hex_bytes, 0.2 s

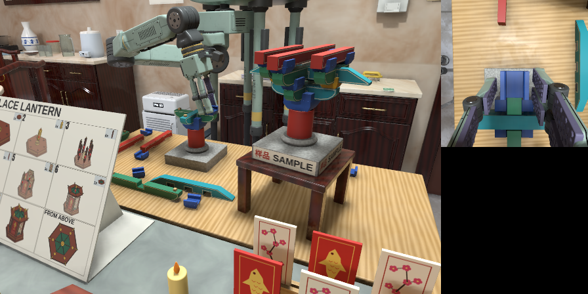R -37 236 871, 27 96 -13, -43 0 -90, 44. Base. Camera 421, -1 39 92, 100 2 0

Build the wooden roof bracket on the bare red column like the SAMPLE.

82480377A800800800A14800800800
